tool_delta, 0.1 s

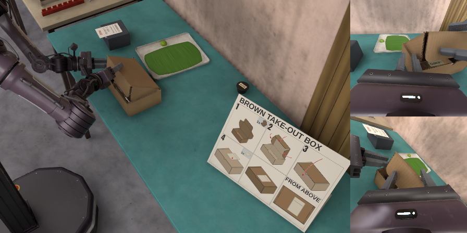R -254 1109 1192, 44 27 85, 78 -59 -22, 64. L -294 1163 1283, 97 14 18, 19 -1 -98, 16. Base. Camera 1254, 0 77 64, 100 0 0

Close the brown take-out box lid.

R486490505500499500499 L490500501500496501500 B500500500
